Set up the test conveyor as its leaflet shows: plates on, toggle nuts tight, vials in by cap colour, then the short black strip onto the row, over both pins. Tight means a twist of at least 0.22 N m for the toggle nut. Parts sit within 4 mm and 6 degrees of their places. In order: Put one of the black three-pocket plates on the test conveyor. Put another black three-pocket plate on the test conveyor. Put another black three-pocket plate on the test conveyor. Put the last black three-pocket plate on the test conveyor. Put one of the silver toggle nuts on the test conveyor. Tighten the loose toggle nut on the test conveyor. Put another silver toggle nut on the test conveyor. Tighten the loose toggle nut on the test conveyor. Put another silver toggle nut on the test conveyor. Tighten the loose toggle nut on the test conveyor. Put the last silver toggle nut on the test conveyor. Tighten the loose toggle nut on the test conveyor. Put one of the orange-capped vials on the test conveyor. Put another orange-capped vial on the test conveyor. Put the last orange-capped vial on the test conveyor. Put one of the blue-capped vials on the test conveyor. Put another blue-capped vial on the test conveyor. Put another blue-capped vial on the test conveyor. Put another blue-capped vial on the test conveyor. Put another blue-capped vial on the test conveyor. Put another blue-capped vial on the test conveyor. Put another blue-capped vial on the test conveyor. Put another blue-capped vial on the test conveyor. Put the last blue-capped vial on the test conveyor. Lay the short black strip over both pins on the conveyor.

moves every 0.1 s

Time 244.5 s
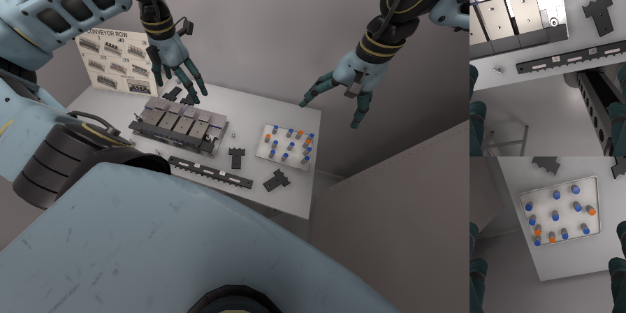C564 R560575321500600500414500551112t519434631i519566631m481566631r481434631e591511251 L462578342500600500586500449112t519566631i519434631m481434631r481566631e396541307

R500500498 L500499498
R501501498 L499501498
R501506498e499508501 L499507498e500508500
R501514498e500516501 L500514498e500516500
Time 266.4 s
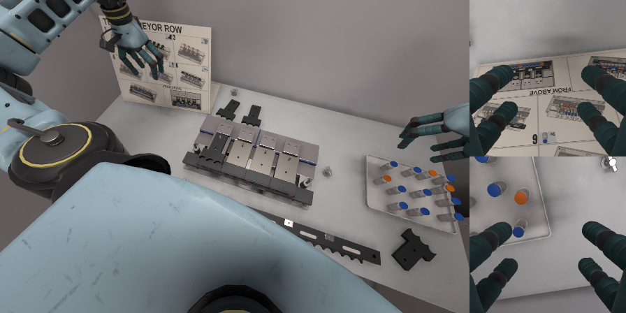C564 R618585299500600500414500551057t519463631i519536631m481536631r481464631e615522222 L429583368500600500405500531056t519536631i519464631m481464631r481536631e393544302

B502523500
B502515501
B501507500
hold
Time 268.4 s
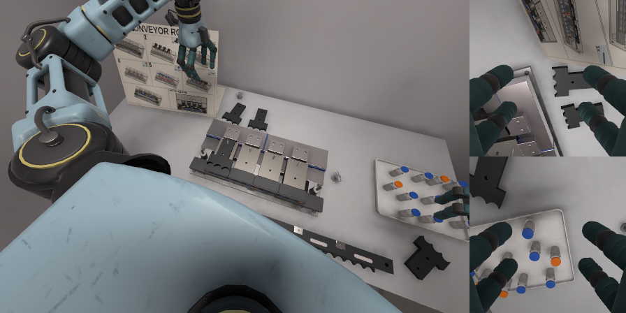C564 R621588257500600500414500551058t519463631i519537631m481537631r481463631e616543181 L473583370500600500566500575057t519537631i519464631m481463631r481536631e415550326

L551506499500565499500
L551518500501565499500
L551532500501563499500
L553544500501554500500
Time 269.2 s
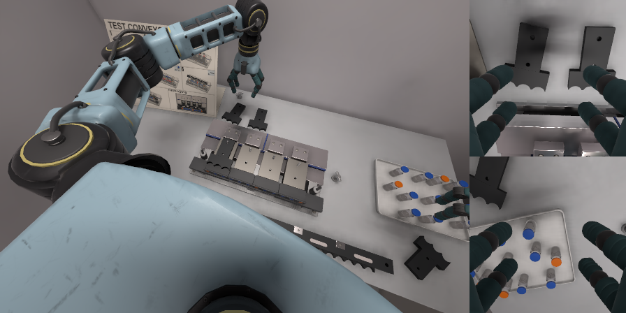C564 R621588257500600500414500551058t519463631i519537631m481537631r481463631e616543181 L512606370499600499595500469057t519537631i519464631m481463631r481536631e444557335

L555549500
L544541500
L532530500
L518517500
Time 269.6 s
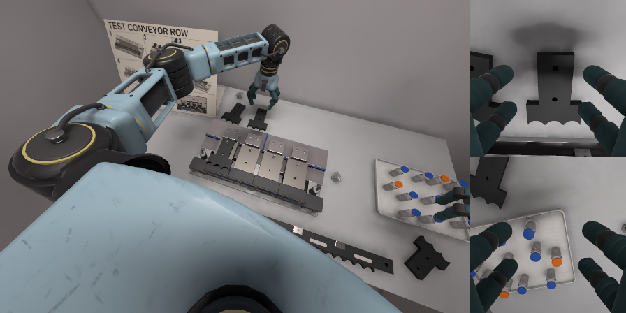C564 R620588257500600500414500551058t519463631i519537631m481537631r481463631e616543181 L528621371499600499595500469057t519537631i519464631m481463631r481536631e461562334

hold
L500502500
hold
hold
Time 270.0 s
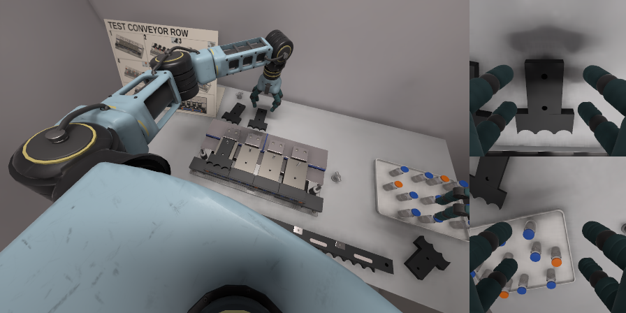C564 R620588257500600500414500551058t519463631i519537631m481537631r481463631e616543181 L531622371500600500595500469057t519537631i519464631m481463631r481536631e463563333

hold
L499500500500500500500
L497504496
L494511489
L491518484
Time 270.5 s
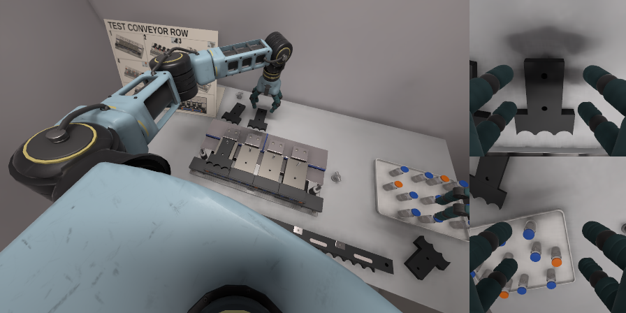C564 R620588257500600500414500551058t519463631i519537631m481537631r481463631e616543181 L530624369500600500595500469057t519537631i519464631m481463631r481536631e462564333

L491520484
L493520488
L496518494
L498514497
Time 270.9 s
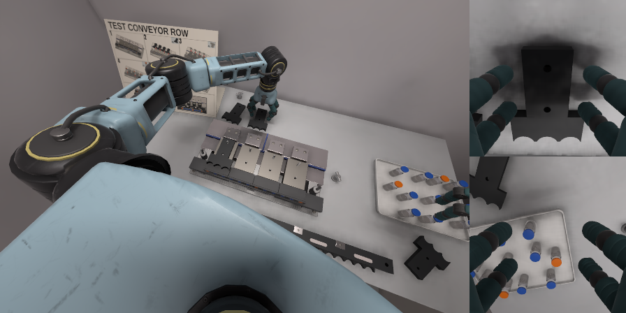C564 R621588257500600500414500551058t519463631i519537631m481537631r481463631e616543181 L528631365500600500595500469057t519537631i519464631m481463631r481536631e459567333

L499508499
hold
hold
Lt500494500i500506500m500506500r500494500
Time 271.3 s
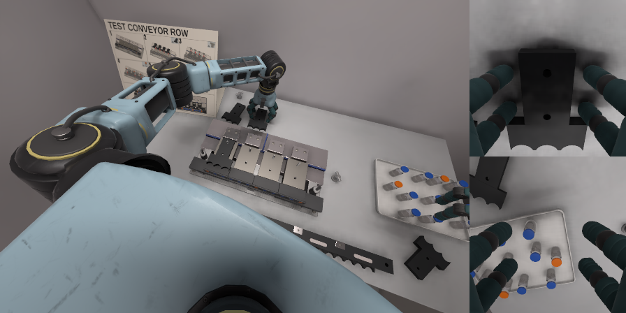C564 R620588257500600500414500551058t519463631i519537631m481537631r481463631e616543181 L528633365500600500595500469057t519537631i519464631m481463631r481536631e459568332

Lt500497500i500504500m500504500r500496500
Lt500488498i500519497m500519497r500481497
Lt500495500i500505500m500505500r500495500
Lt500495501i500504501m500504501r500496501
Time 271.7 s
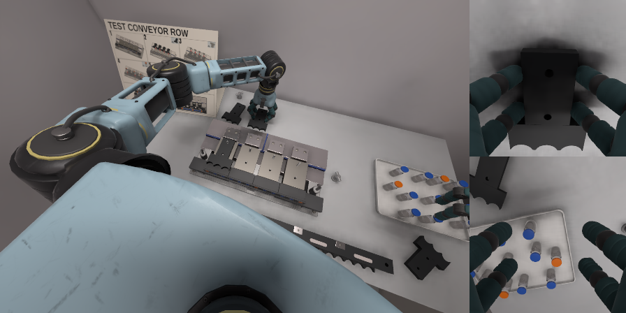C564 R620588257500600500414500551058t519463631i519537631m481537631r481463631e616543181 L528633365500600500595500469041t519529631i519472630m481472630r481529630e459568332

Lt500492499i500512498m500513498r500487498
Lt500481494i500530489m500530489r500469489
Lt500472488i500542478m500542478r500458478
Lt500475490i500539481m500539481r500461481
Lt500477491i500537483m500537483r500463483
Lt500478492i500535484m500536484r500465484
Lm500535484
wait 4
L498500500
L497500500
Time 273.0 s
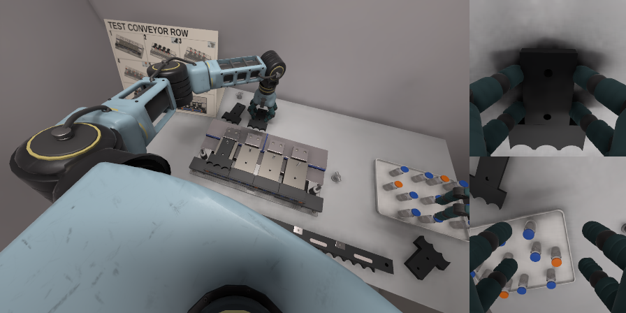C564 R620588257500600500414500551058t519463631i519537631m481537631r481463631e616543181 L528633365500600500595500469037t519527630i519473631m481473631r481527631e459568332

hold
hold
hold
L499485499
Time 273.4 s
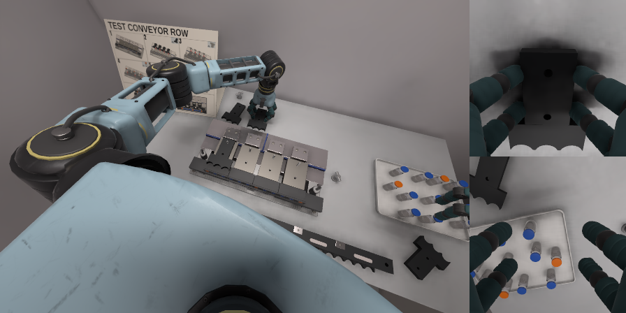C564 R620588257500600500414500551058t519463631i519537631m481537631r481463631e616543181 L527633365500600500595500469037t519527630i519473631m481473631r481527631e459568332

L499469495
L500451482
L501442466
L502444449
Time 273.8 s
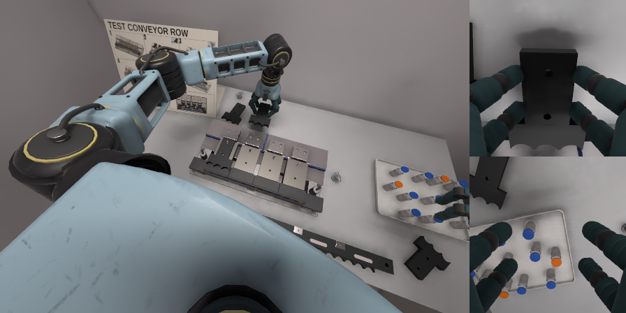C564 R620588257500600500414500551058t519463631i519537631m481537631r481463631e616543181 L528617358501600501595500469037t519527630i519473631m481473631r481527631e455564334

L502452438
L502467428
L502479423499501501500
L502488419
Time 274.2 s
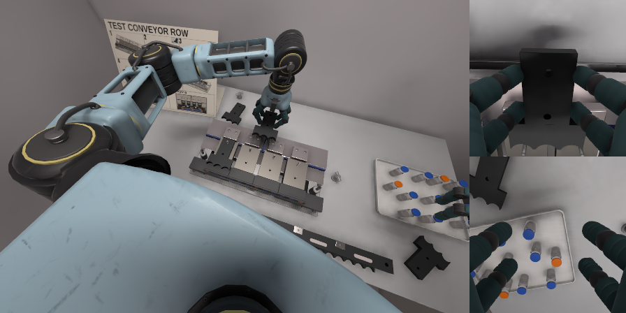C564 R621588257500600500414500551058t519463631i519537631m481537631r481463631e616543181 L529606334501600501595500469037t519527630i519473631m481473631r481527631e453561335

L503492418
L503495420499501500500
L503497426e526494498
L501506445e519494499
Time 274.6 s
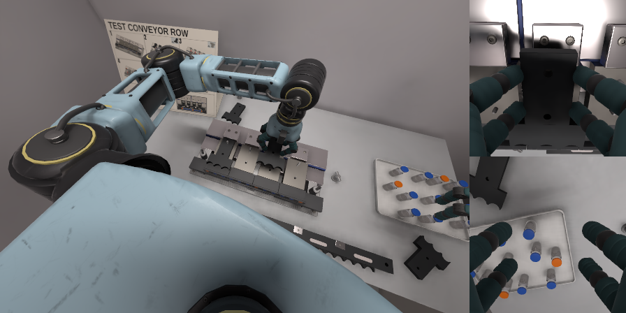C564 R621588257500600500414500551058t519463631i519537631m481537631r481463631e616543181 L531605307501600502595500468037t519527630i519473631m481473631r481527631e459562334

L499513465t500479493
L498513483
hold
L499502498
